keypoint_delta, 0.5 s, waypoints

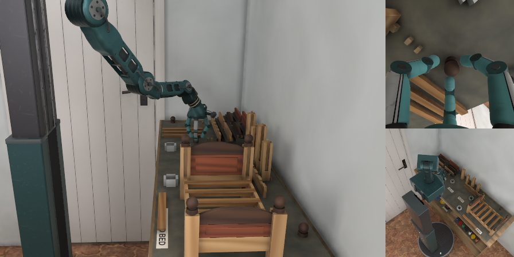R 29 537 1592, 1 100 0, -92 1 -40, 41, tips 0 -28 153, 25 14 153, -25 14 152. Base. Camera 580, 1 30 95, 100 -2 0

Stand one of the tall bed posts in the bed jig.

R538407453513500496487499501t500494500i505503500m495503501 B500500500
